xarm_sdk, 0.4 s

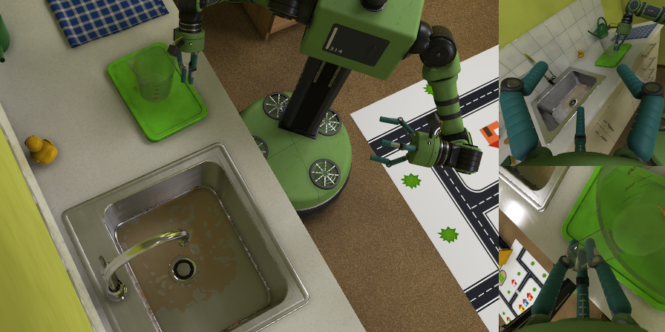R 275 -419 1003, 60 20 -78, 34 -94 2, 15. L 404 105 1240, 7 -99 -7, -100 -7 2, 102. Camera 1121 -211 2550, -38 2 -92, -27 95 14
right.set_servo_cartesian([274.5, -418.7, 1002.9, 178.4, -39.0, 20.8])
right.set_gripper_position(129)
left.set_servo_cartesian([404.3, 104.8, 1239.7, 162.9, -85.8, -68.7])
left.set_gripper_position(850)

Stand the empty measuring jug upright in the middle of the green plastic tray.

right.set_servo_cartesian([274.5, -418.6, 1002.9, 178.4, -39.1, 20.8])
right.set_gripper_position(325)
left.set_servo_cartesian([404.2, 104.8, 1239.7, 163.0, -85.8, -68.8])
